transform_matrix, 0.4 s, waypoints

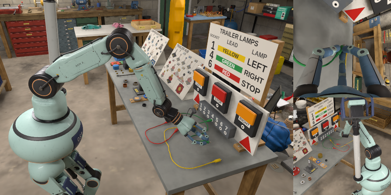R 689 -73 880, 80 -27 -53, -3 -91 42, 8, tips 0 -14 146, 7 4 144, -11 7 147. Base. Camera 430 -835 1545, -2 87 -50, 100 2 1
matrix: 0.594 -0.025 0.804 0.689 0.327 -0.905 -0.270 -0.073 0.735 0.424 -0.529 0.880; gripper: 0.008; thumb: 0.000 -0.014 0.146; index: 0.007 0.004 0.144; middle: -0.011 0.007 0.147
base: 0.000 0.000 0.000

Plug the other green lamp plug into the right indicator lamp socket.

matrix: 0.412 0.323 0.852 0.733 0.527 -0.847 0.066 -0.039 0.743 0.422 -0.519 0.881; gripper: 0.000; thumb: 0.000 -0.010 0.145; index: 0.008 0.004 0.144; middle: -0.007 0.002 0.144
